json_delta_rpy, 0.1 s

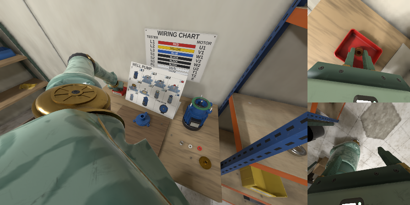R 258 -288 -13, 0 -1 -100, -12 -99 1, 110. L 264 817 29, 28 42 -87, 83 -55 0, 24. Base. Head 55 46. Camera 104 66 599, 40 57 -72, 82 -57 0

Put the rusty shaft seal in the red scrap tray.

{"left": {"position": {"x": -0.1, "y": -0.3, "z": -0.3}, "grip": 0.36}}
